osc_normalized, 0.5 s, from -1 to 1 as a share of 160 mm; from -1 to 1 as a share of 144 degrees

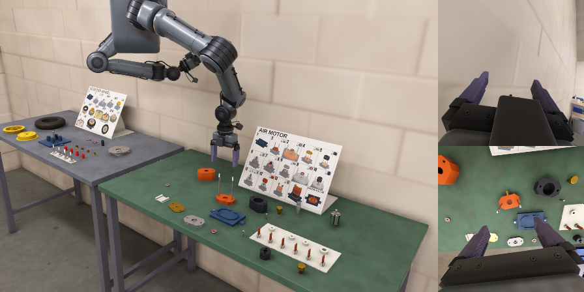R 338 -240 1051, 0 0 -100, 75 -66 0, 94. L 328 233 1445, 86 0 51, 0 -100 0, 94. Base. Camera 92 -1627 1640, 15 93 -35, 99 -15 2

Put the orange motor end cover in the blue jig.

[0.000, 0.000, 0.000, 0.000, 0.000, 0.000, -1.00, 0.000, 0.000, 0.000, 0.000, 0.000, 0.000, -1.00, 0.000, 0.000, 0.019]
